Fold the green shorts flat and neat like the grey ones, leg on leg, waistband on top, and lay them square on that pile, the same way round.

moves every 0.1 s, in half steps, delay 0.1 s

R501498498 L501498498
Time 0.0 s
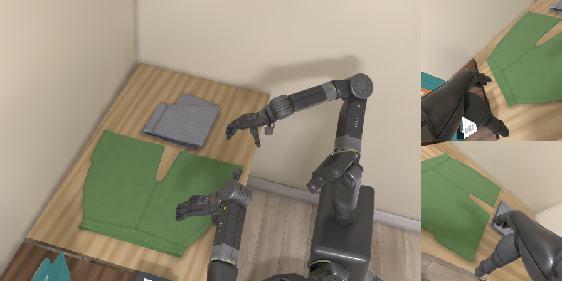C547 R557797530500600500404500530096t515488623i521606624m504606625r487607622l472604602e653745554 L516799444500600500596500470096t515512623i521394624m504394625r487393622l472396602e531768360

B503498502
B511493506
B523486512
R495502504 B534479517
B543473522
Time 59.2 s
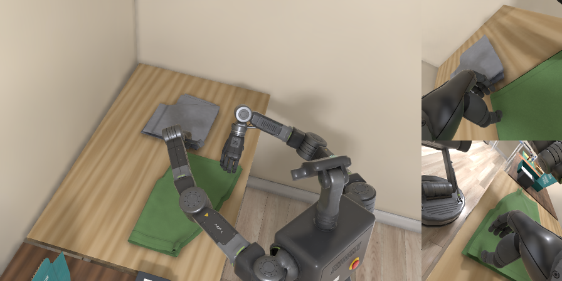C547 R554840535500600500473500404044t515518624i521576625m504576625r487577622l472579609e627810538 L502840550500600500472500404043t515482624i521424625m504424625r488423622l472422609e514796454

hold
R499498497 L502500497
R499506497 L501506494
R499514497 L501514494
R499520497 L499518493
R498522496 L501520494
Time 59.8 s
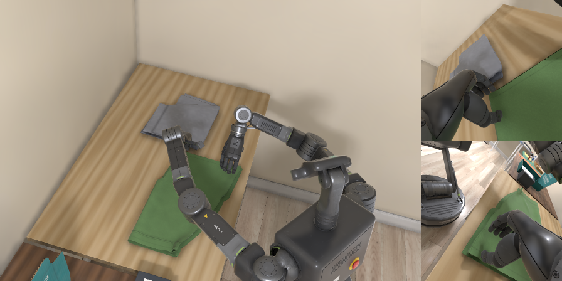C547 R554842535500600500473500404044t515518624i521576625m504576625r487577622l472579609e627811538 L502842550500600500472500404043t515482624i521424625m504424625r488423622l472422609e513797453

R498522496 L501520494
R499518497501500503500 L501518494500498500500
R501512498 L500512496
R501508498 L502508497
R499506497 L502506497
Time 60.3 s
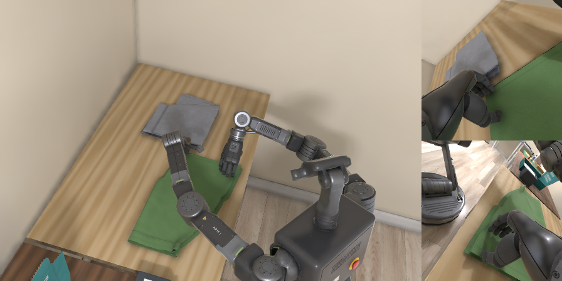C547 R553847535499600500473500404044t515518624i521576625m504576625r487577622l472579609e628813537 L502847549500600500473500404043t515482624i521424625m504424625r488423622l472422609e513801452

R499506497 L502506497
R501506498 L502506497
R501506498 L502506497
R501506498 L500506496m500499501
R501506498 L500504496500500500500
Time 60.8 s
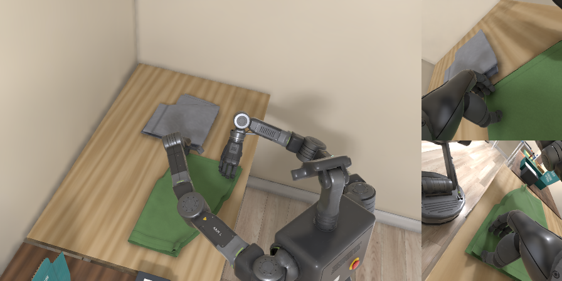C547 R553849535499600500473500404044t515518624i521576625m504576625r487577622l472579609e628814537 L502849550500600500473500404043t515482624i521424625m504424624r488423622l472422609e513801452

R501508498 L500506496
R501506498
hold
L499504497m499499501
hold
Ri500501500
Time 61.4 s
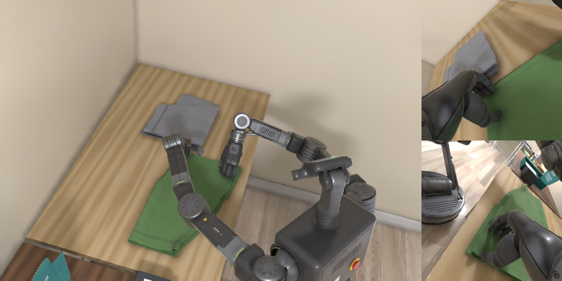C547 R553850535499600500473500404044t515517624i521576625m504576625r487577622l472579609e628815537 L502849550500600501473501404043t515482624i521424625m504424625r488423622l472422609e513802452

L498506496
hold
Rt500500501 Li500499500
Rm500501501
hold
Rt500504499i500499500m500499500r500495500l500495500 Lt500497500i500501500m500501500r500505500l500505500
R499504497t501510498i500495499m500497499r500494500l500493500 L497506494t501491499i500505500m500502500r500506500l500506500
R500504496t501519496i500491499m500495499r500495500 L498506492t502481496i500509498m500505499
R500504496t502526493i500487497m500493498 L497506489t503472492i500515497m500508498r500503500l500503500
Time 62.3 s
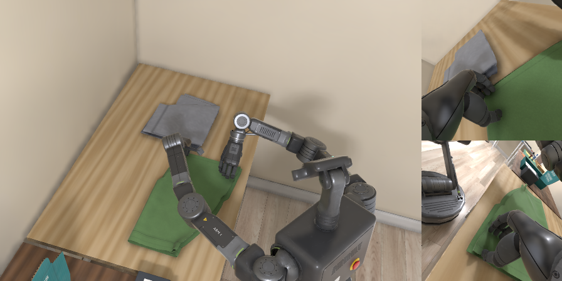C547 R553850535499600500473500404037t515523624i521574625m504575625r487572622l472574609e628815537 L502849549500600501473501404037t515478624i521426625m504425625r488428622l472427609e513802452

R501504494t503528490i499484496m500491498r500497500l500497500 L497504489t502472491i499516496m500510498r500503500l500503500
Rt502516495i500488498m500492499r500496500l500496500 L496502491t501484495i499510498r500505500l500504500
R500502496t501505499i500494499r500495500l500495500 L498502492t500497500m500505500r500506500l500505500
Rt500499502i500496500r500495500l501495500 L499502490t499504502i500503500m500502501r500506500l500506500
R500504496t500498502m500497500r500495500l501495500 L499504490t499506503i500502501r500505500l500505500
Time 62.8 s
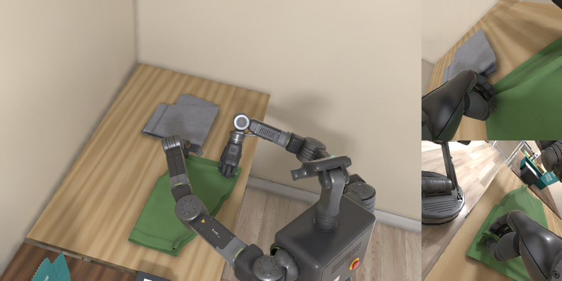C547 R552850534499600500473500404005t516544619i521562623m504565623r487566622l472568609e628815537 L501850548500600500473500404001t517454618i520439623m505436623r488435622l472433609e511803450

R501506494t500495503i500499501m500498501r500496500 L498506492t499508504i501500501m500500501r500504500l500504500
Ri500499501r500497500l500497500 L496506491t499506503
R502506497t500497501r500497500 L497508489t499505502i500499501r500503499l500502500
R500506496t500502500i500499500m500499500l500498500 L497508489t500501501i500501501m500501501
Rt500501500r500498500l500498500 L497508489i500502500
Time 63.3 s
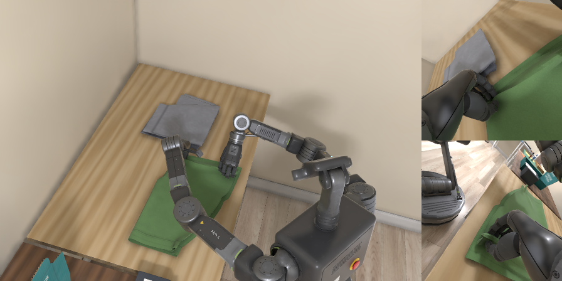C547 R552850534499600500473500404008t515539622i521560624m504563624r487560622l473563609e628815537 L501850547500600501473501404009t516461622i521439624m505437624r487439622l472438609e510803449

R501506494t501507498i500497499m500497500 L497510489t501493498i500505499m500504500r500502500l500502500
Rt501511496i500495499m500496500 L497510489t501490497i500507498m500505499r500502500
R501506494t503519492i500490497m500494499r500499500l500499500 L497508489t502485493i500510496m500506498r500502500
Rt503520491i499489496m500494498r500499500 L497508489t501488495i500509497m500505499r500502500l500502500
R500506496t504527486i499484494m501492497r500498500l500498500 L497508489t502483492i499512496m500506499r500502500
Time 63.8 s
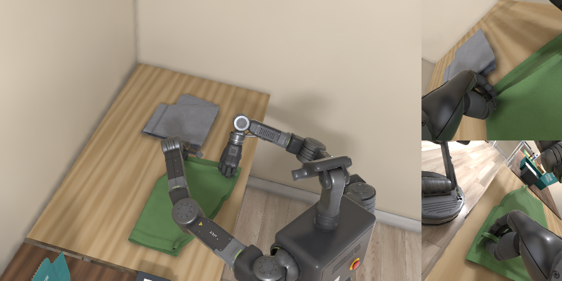C547 R552850533499600500473500404003t516542621i521558624m504560624r487559622l472561609e628815537 L501850546500600501473501404000t517456620i521442624m505442623r487442622l472440609e509804447

R500506496 L497508489t502482491i499513495
R499506493t505530483i499481492m501490496r500498500 L495508488t503475486i499519493m500507497r500502500l501502500
Rt505531482i499480492l500499500 L495508488t503476487r500502500
R499506493m500489496r500498500l500499500 L497508489t504473484i498521492m500508497r500502500l500502500
Rt506531481i503479491l500498500 L497508489t504472482i497522490r500502500l500502500
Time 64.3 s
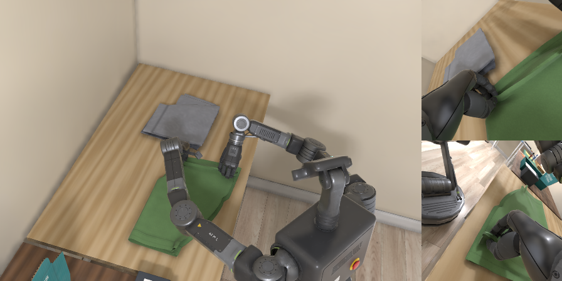C547 R552850532499600500473500404001t515543621i517559624m504559624r487557622l472558609e628816537 L501850545500600501473501404000t517453620i523442625m504445623r487445622l473443609e507804446

Rt505531481i503478491r500498499 Lt504471482i497523490m500509497r500502500l500502500
R500508496t505532481m501489495 Li499524489m501509496r500502500l500502500
Rr500498500l500499500
R502506497 Lt505471481i498525489r500502500l500501500
Ri501477491 Lr500501500
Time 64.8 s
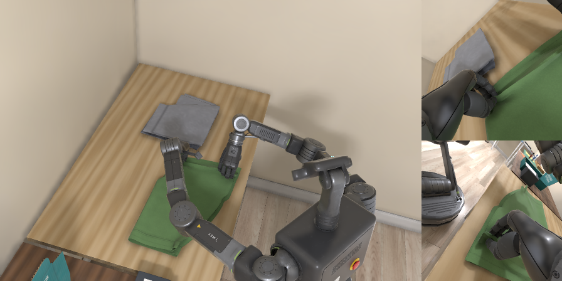C547 R552850532499600500473500404000t516543621i518559624m504559625r487556622l472557610e627816537 L500850544500600501473501404000t516453620i521441625m505445624r487448622l472446609e507805445

Ri501477490
Rm500488495r501498499l500499500 L499508493t505470481m500510496
Rt503533480
Rr500498499 Ll500501500
Ri494479490l500499500 Li497525489m500510495r500501500
Rt504534480
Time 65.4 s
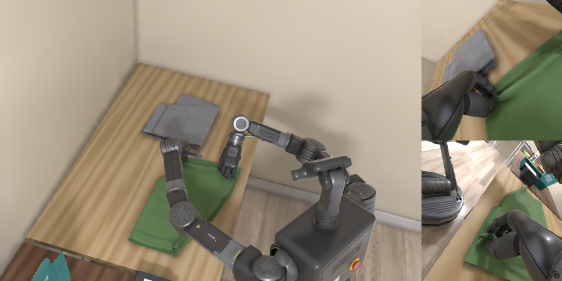C547 R552850532499600500473500404000t517543621i526557625m503558625r487555622l472556610e627816537 L500850544500600501473501404000t516453621i523442625m505446624r487449622l472447609e507805445

R501498498500500500500t504533481 Lt505469481
R503498499501500498500t502525487i495483493m502491496r500499500l500501500 Li498526488m501510495r500501500l500501500
R506500501500500496500t500505498i496494498m502497499r500504500l500505500
R508500502t499491502i498501500m501502500r500506500l501506499 Lt505469480
R506496501499500497500t499489503i500501500r501505499l500506500
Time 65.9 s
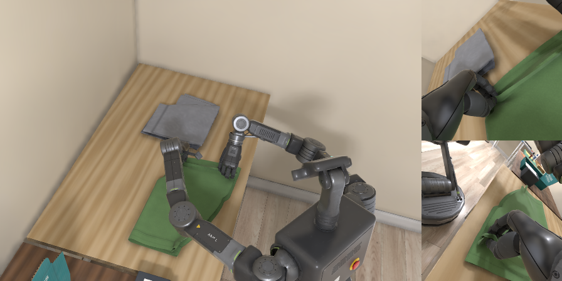C547 R552849532500600500473500404002t515542622i521559625m504559625r487557622l472558610e627815537 L500850544500600501473501404000t516452621i522442626m504446624r487450622l472448609e507804445

R505496503t500486502i500506500m500506500r501506500l500507500
Rt500491501i500504500m500504500r500503500l500503500
R503498502t500493500i500508500m500507500r500506500l500506500
R503498502t500498500i500505500m500504500r500503500l500503500
R503498502t500496500i500506500m500506500r500507500l500507500
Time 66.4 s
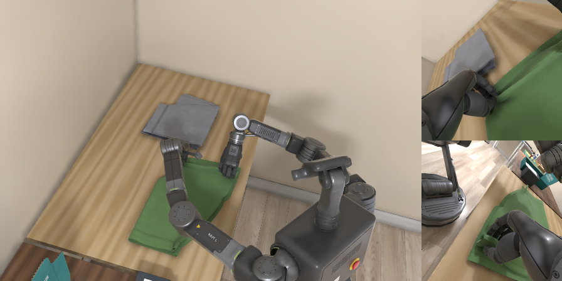C547 R553849533501600500473500404022t515528624i521565625m504564625r488564622l473566609e628815537 L500850544500600501473501404000t516453621i522442626m504446624r487450622l472448609e507804445

R503500502t500498500i500502500m500503500r500504500l500504500
R502498504t500494500i500505500m500506500r500507500l500507500
Rt500497500i500502500m500502500r500503500l500503500
R502498501t500493500i500507500m500506500r500506500l500506500
R502500501t500497500i500503500m500502500r500502500l500502500
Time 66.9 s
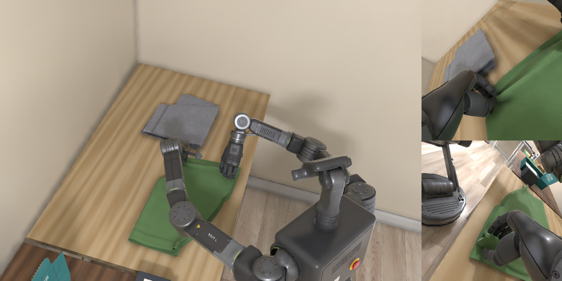C547 R554849534501600500472500404035t515522624i521572625m504572625r488573622l473574609e628815537 L500850544500600501473501404000t516453621i522442626m504446624r487450622l472448609e507804445

R503500502t500495500i500504500m500505500r500504500l500504500 Lt505469480
R502498504
R502498504
Ri500501500
hold
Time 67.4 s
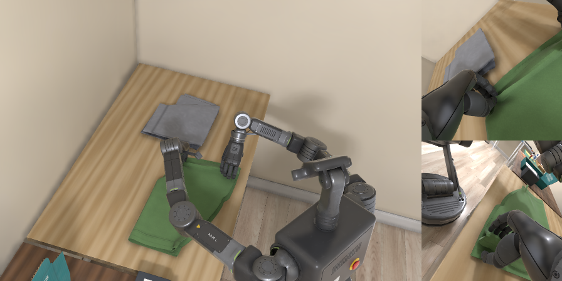C547 R554849535501600500473500404045t514517624i521577625m504577625r488577622l473579609e628815537 L500850544500600501473501404000t516452621i522442626m504446624r487450622l472448609e507804445

hold
hold
hold
R500500500
hold
R501500498
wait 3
Rm500500501
R498500499
R496504500
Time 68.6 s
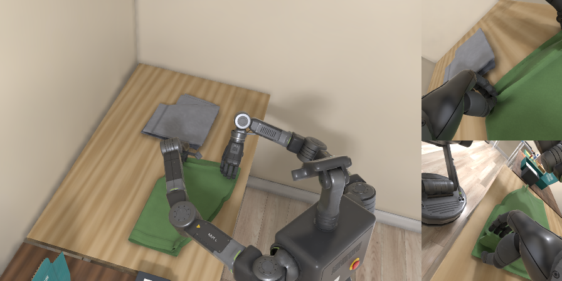C547 R555849535501600500473500404046t514517624i521577625m504577625r488577622l473579609e628815537 L500850544500600501473501404000t516452621i522442626m504446624r487450622l472448609e507804445

R496506500
hold
R500506500i500500501
hold
hold
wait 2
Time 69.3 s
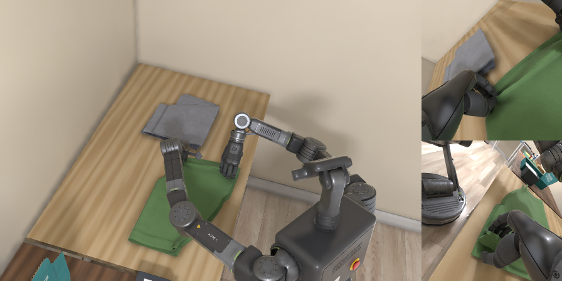C547 R554850535500600499473499404046t515517624i521577626m504577625r488577622l473579609e628815537 L500850544500600501473501404000t516452621i522442626m504446624r487450622l472448609e507804445

hold
R498506499t501503500i500497499m500499500r500495500l500495500
R499506497t501507500i500495499m500498500r500493500l500493500
R499506497t501515498i500491499m500496500
R499506497t502522495i499487498m500494499r500497500
R499506497t502525492i499484496m500492498r500497500l500497500
R500504496t501514496i500488498m500493499r500495500l500495500
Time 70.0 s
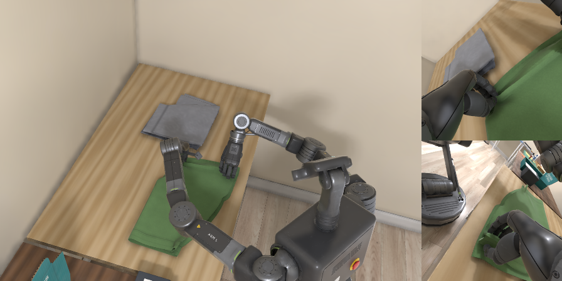C547 R553850534500600499473499404013t517539620i520565624m504570624r488570622l473572609e627815537 L500850544500600501473501404000t516452621i522442626m504446624r487450622l472448609e507805445

R500504496t500502500i500494499r500494500l500494500
R502504497t499494503i500498500m500498501r500495500l500495500
R502506497t499494502i500499500
Rt499491503i500503501m500501501r500501500l500501500
R501506498t499489503i501506502m500502502r500504500l500504500
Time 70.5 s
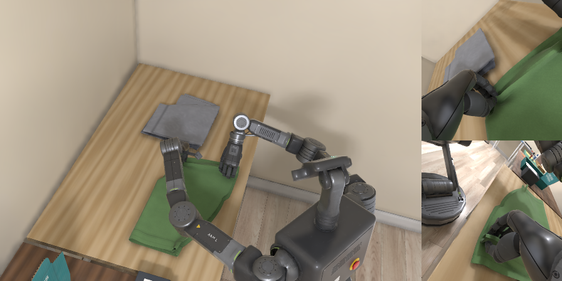C547 R553850534500600500473500404011t516537621i520561623m504565623r488563622l473565609e628815537 L500850544500600501473501404000t516452621i522442626m504446624r487450622l472448609e507804445

R500506496t499491503i501508503
R500508496t500496502i501506502m500503502r500499500l500499500
R501508494t501507499i500501501m500501501r500496500l500495500
R499508493t502517495i500495499m500498500r500495500
Rt502525491i500491497m500495499
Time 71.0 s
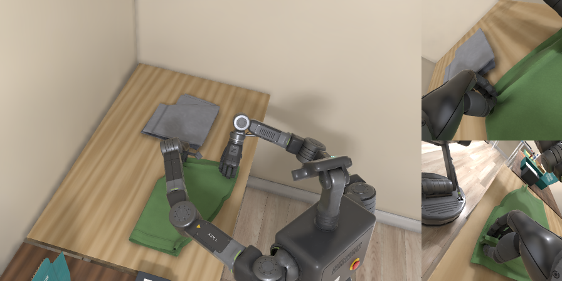C547 R553850533500600500473500404011t516536623i521560624m504564624r488563622l473565609e628816537 L500850544500600501473501404000t516452621i522442626m504446624r487450622l472448609e507804445

R500506496t503526488i500488495m500494498r500498500l500498500
R500506496t502520491i499489496r500498500 Lt505469480
Rt503524487i499486495m500494498l500498500
R500506496t503525487i499485495r500498500
R499506493t504528484i499482494m500492498r500498500l500498500
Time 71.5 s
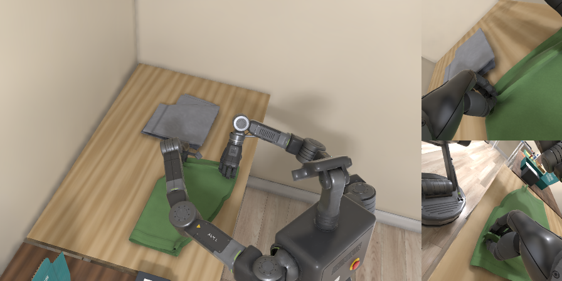C547 R553850533500600500473500404002t516543621i521559623m504561623r488561622l473562609e627816537 L500850544500600501473501404000t516452621i522442626m504446624r487450622l472448609e507804445

Rt504529483i499482493
R499508493t505531482i500480492m501491497r500497500l500498500
R498508495m501491497l500498500
R499508493m501490496r500497499
R501508494t503532480l500498500
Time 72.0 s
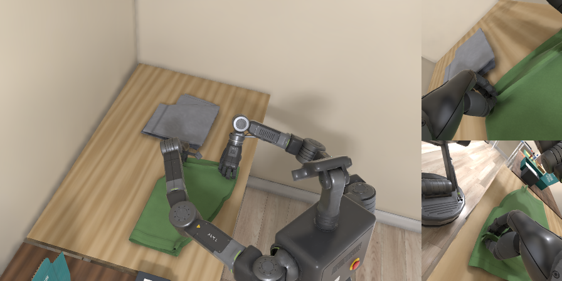C547 R552850532500600500473500404001t518543621i525558624m505560624r487558622l473559609e627816536 L500850544500600501473501404000t516452621i522442626m504446624r487450622l472448609e507804445

hold
Rr500498500
R502506497
Ri494480491
Rt503533480
Rm500490496
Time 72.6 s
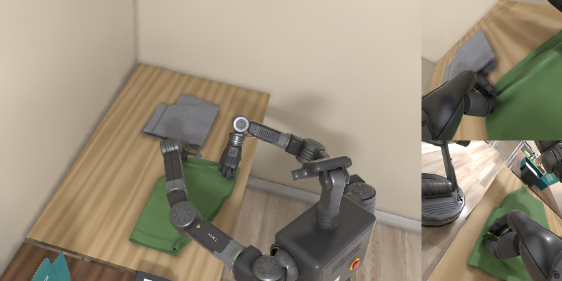C547 R553850531501600500473500404001t515544621i517559624m505559623r487556622l473558609e627816536 L500850544500600501473501404000t516452621i522442626m504446624r487450622l472448609e507805445

Rt506532481i503478491
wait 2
R501508498t505533480m500490496
Rr500499500l499499500
Ri501477490
R500498500500500500500t505530483i501479492m500491497
Rt503524488i500483494m500493498
R503500502498500499500t502521490i499484494r500498499
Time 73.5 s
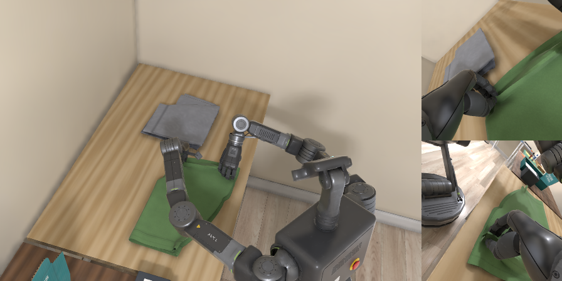C547 R552849531500600499473500404001t516544622i519560625m504559624r487556622l472557609e627816536 L500850544500600501473501404000t516452621i522442626m504446624r487450622l472448609e507805445

R503498502497500501500t502514494i501488496m500495498r500500499l500501500
R502496504497500501500t500501500i501495499m500499500r500503500l500504500
R502496504497500501500t499488502i501503500m500504501r500508500l500507500
R502496505497500501500t499489502i501501500m500502501r501505500
R500496504497500501500t499484501i500508500m500508500r500508500l500508500
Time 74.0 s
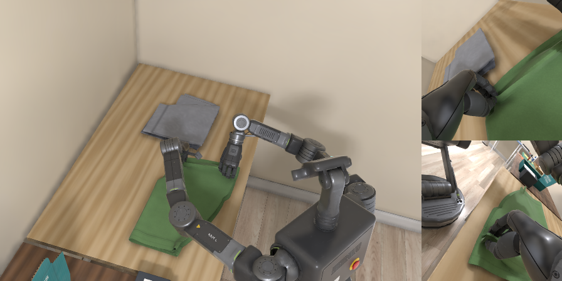C547 R553849532500600497473497404009t516537623i521560625m504561625r487561622l472562609e627816536 L500850544500600501473501404000t516452621i522442626m504446624r487450622l472448609e507804445

R501496503497500501500t499495501i500503500m500502500r500502500l500503500
R501498503t500494500i500507500m500506500r500506500l500507500
R501498503497500501500t500499500i500503500m500502500r500503500l500503500
R501498503t500493500i500507500m500508500r500508500l500508500
R501498503t500498500i500502500m500502500r500502500l500502500
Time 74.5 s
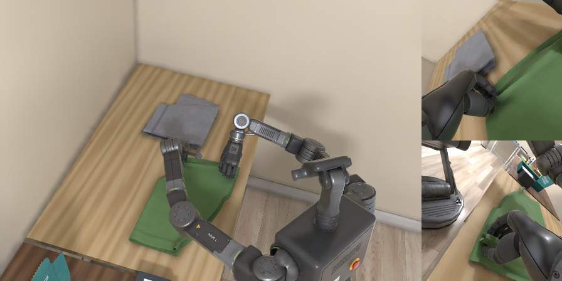C547 R553849533499600495473494404027t515526624i521568625m504567625r487568622l472570610e627816536 L500850544500600501473501404000t516452621i522442626m504446624r487450622l472448609e507804445

R501498503t500494500i500506500m500506500r500506500l500506500
R501498503497500501500t500498500i500502500m500502500r500502500l500502500
R501498503t500494500i500506500m500506500r500506500l500506500
R502500504497500501500t500495500
hold
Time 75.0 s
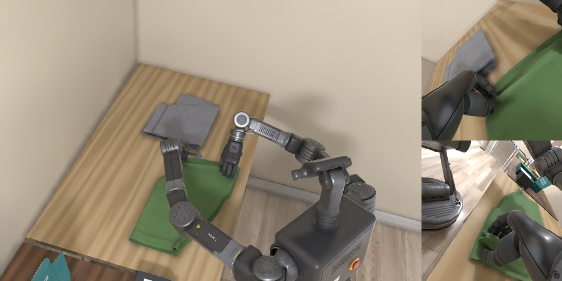C547 R553849534499600493473493404039t515520624i521574625m504574625r487575622l472577610e627816536 L500850544500600501473501404000t516452621i522442626m504446624r487450622l472448609e507804445

R502498501497500501500
R502498501
hold
hold
hold
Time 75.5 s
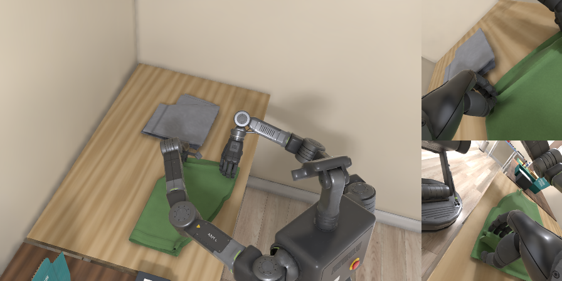C547 R553849535498600491473491404046t515517624i521577625m504577625r487578622l472580610e627816536 L500850544500600501473501404000t516452621i522442626m504446624r487450622l472448609e507804445

R499500497
R499502497
R499506497
R501506498
R501506498
hold
R499506497
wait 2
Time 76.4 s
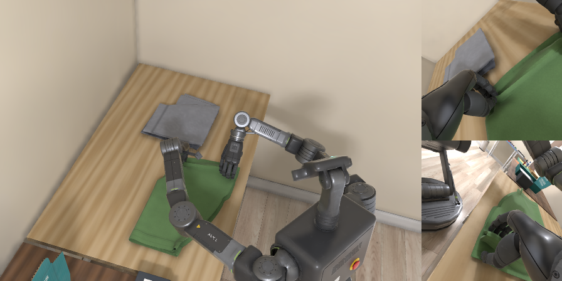C547 R553849535498600492473492404046t515516624i521577625m504577625r487578622l472580610e627816536 L500850544500600501473501404000t516452621i522442626m504446624r487450622l472448609e507804445

hold
Rt500503500i500499500m500499500r500496500l500496500
Rt501508500i500497500m500498500r500494500l500494500
R500504496497500501500t501516498i499492499m500496499
R499504493495500502500t502525494i499488498m500493498
R499504493t503529491i499484497m500490498r500497500l500497500
R498502495t502517495i500489498r500495500l500495500
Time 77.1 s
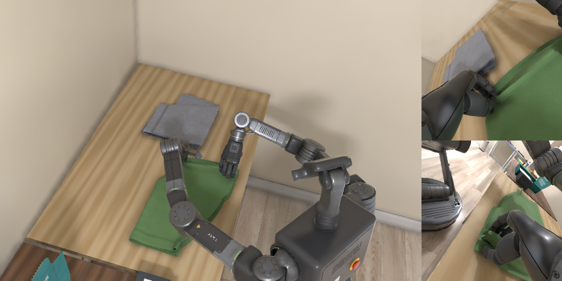C547 R553850534498600491473491404025t516531622i521569624m504573624r487572622l472574610e627817536 L500850544500600501473501404000t516452621i522442626m504446624r487450622l472448609e507805445

R498500495497500501500t500505499i500494499m500494500r500494500l500493500
R498502495t499498502i500497500r500494500l500494500
R498502495497500501500t499497502
R498504495497500501500t499492503i500501501m500501501r500500499l500501500
R498504495497500501500t499488504i501503501r500502500
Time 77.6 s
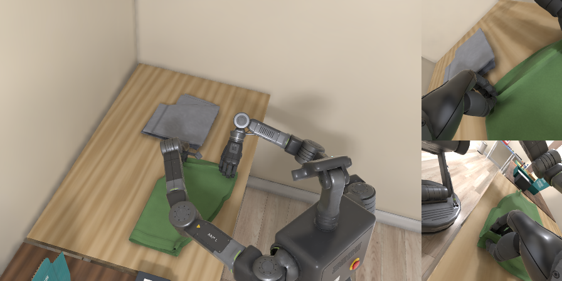C547 R553850533497599488473488404007t516541620i520562624m504565624r487564622l472566610e627817536 L500850544500600501473501404000t516452621i522442626m504446624r487450622l472448609e507804445

R501504494497500501500t499487503i501504501r500503500l500503500
R501504494497500501500t500491503i500502501m500500501r500500501l500500499
R500506496497500501500t500491503i500501501r500499500
Rt500497501m500501500r500495500l500495500
R501506498498500499500t501503500i500497499m500499500r500495500l500495500
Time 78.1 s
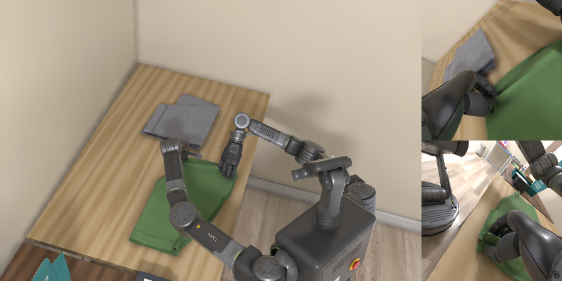C547 R552850532496599486473485405016t515534623i521565625m504565625r487566622l472567609e627818536 L500850544500600501473501404000t516452621i522442626m504446624r487450622l472448609e507804445

Rt500504499i500496499
Rt500502500i500497499
Rt500499501i500499500
Rt500498501i500501500r500499500l500499500
Rt500497501
Rr500499500l500499500
Rt500498501
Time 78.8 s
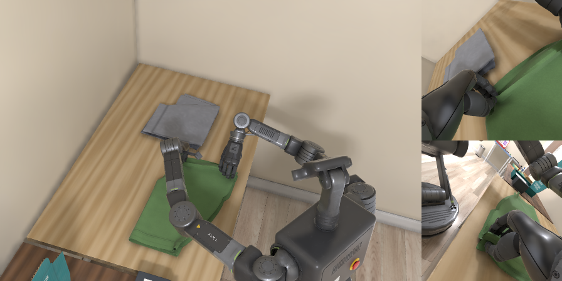C547 R552850532496599485473485405012t515536623i521563625m504564625r487560622l473562609e627818536 L500850544500600501473501404000t516452621i522442626m504446624r487450622l472448609e507804445

R500506496498500499500t501503500i500497500m500499500
R500506496497500501500t501508498i500494499m500497499
R500506496496500500500t502517493i499490497m500494498r500499499
R500506496496500500500t503524489i499486495m500492497r500498499l500498500
R498504495496500500500t504525488i499486495m500492498
R498504495497500501500t504528485i500483493m501492497
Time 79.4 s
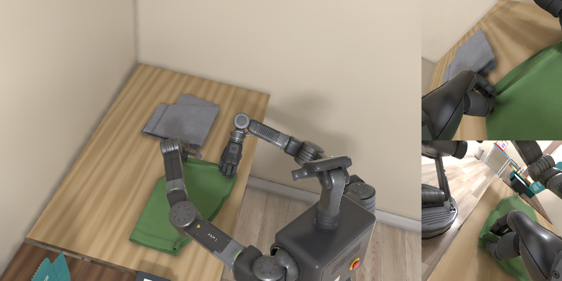C547 R552850532496598483473482405003t515542622i520559624m504560624r487559621l473560609e626818535 L500850544500600501473501404000t516452621i522442626m504446624r487450622l472448609e507804445

R500506496497500501500t505532482i500480492m501491497r500498500l500499500
R501506494496500502500t505532481i499479491m501490496r500497500l500498500
R501504494495500502500t505533480m500489496
Ri498478491
Rt506533480r500498500l500499500
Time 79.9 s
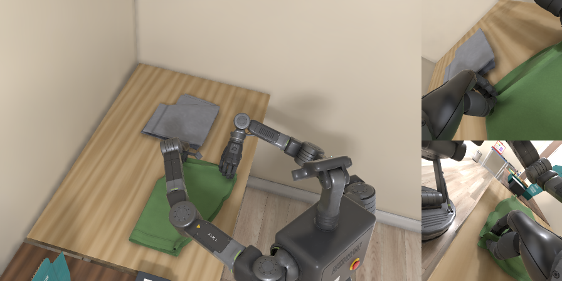C547 R552850531494598479474478406002t515543622i518560624m504559624r487557622l473558609e627819535 L500850544500600501473501404000t516452621i522442626m504446624r487450622l472448609e507804445

R499506497m501489496r500498500
Rt506534479i503477490m501489495l500499500
R499504497r501498500l500499500
Rm501489495
hold
Rr500498499
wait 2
R499498497 L498502495
R499490497501500498500 L498496495
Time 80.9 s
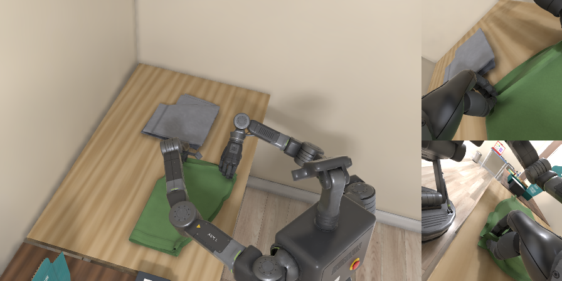C547 R552850531494598479474478406002t514543622i516560625m504559624r487555622l473556609e626819535 L500850544500600501473501404000t516452621i522442626m504446624r487450622l472448609e507804445

R498482495503500499500 L498488492497502501500
R499476493 L498480492
R500472491504500500500 L500472491
R500470491504500498500 L500470491
R499470490504500498500 L500472488
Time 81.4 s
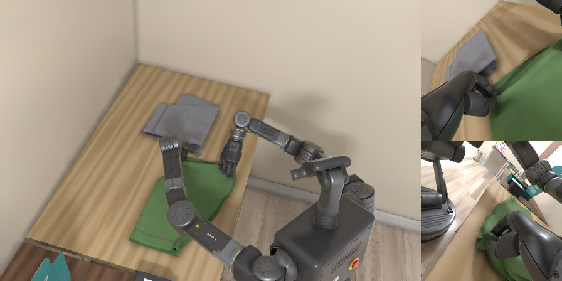C547 R552845530495598482474481405002t514543622i516560625m504559624r487555622l473556609e626817536 L500845543500600499472499404000t516452621i522442626m504446624r487450622l472448609e505802444

R498472487504502498500 L498472487
R497472485504500500500 L496474486
R497474485503500499500 L497474485
R495476484503500499500 L497476485
R495478484503500499500 L497478485
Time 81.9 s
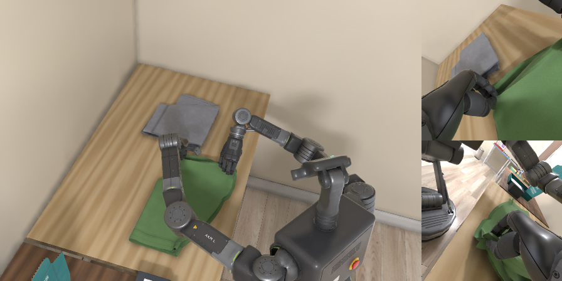C547 R551839527496599484473484405002t514543622i516560625m504559624r487555622l473556609e626815536 L499839540500600500472500404000t516452621i522442626m504446624r487450622l472448609e503800442

R497480485503500499500 L499482486
R498484487 L500486488
R499490490 L498490492
hold
hold
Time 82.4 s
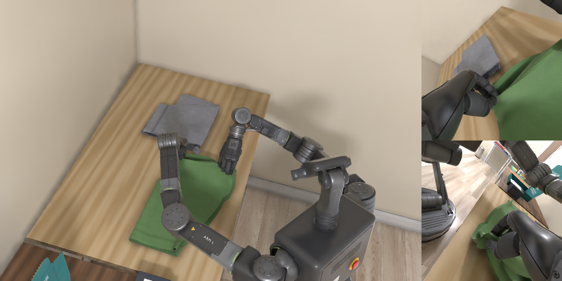C547 R550835524497599486473485405002t514543622i516560625m504559624r487555622l473556609e625814536 L498836538500600499472500404000t516452621i522442626m504446624r487450622l472448609e501799440

hold
hold
hold
L503498499
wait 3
R502504501 L502504501499500502500
R504510505 L504508505
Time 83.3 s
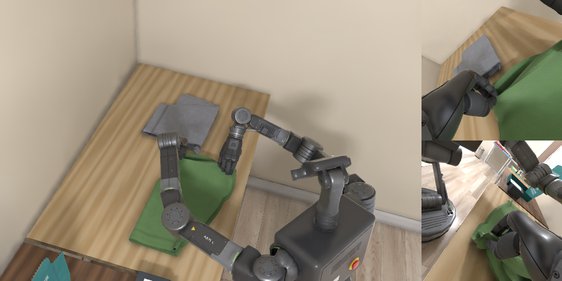C547 R550835524497599486473485405002t514543622i516560625m504559624r487555622l473556609e625814536 L498836538500600499472499404000t516452621i522442626m504446624r487450622l472448609e501799440

R504516509 L505514507497500501500
R506516510 L504516509
R504520509 L506520510497500501500
R506522510 L504520509
R504522509499500502500 L504522509497498501500
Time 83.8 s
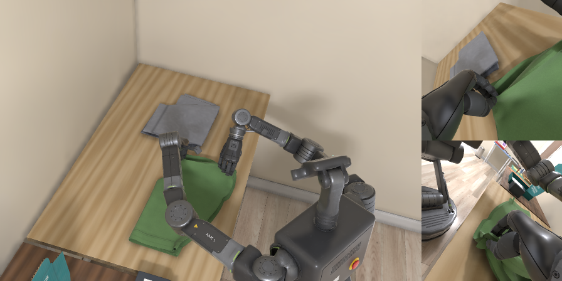C547 R551840527497599486473485405002t514543622i516560625m504559624r487555622l473556609e625815536 L499841540499600497472497404000t516452621i522442626m504446624r487450622l472448609e504800443

R504522509 L505520507496498502500
R505520507 L505520507496500502500
R505520507 L504518505496500502500
R503518506499500502500 L502516504497500501500
R502514504 L502512504497500501500
